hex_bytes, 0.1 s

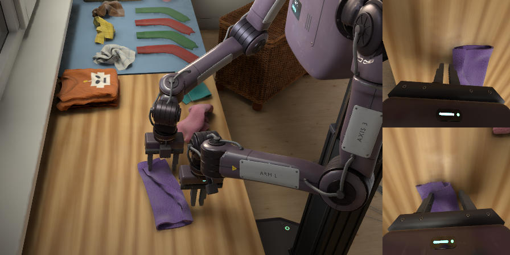R -64 939 916, -8 100 -1, 99 8 14, 63. L 40 916 765, -7 100 -1, -99 -7 -14, 12. Base. Camera 1717, 2 65 76, 100 -3 0

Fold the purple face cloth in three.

8008008008008008006E87C97FC846800800800E50800800800
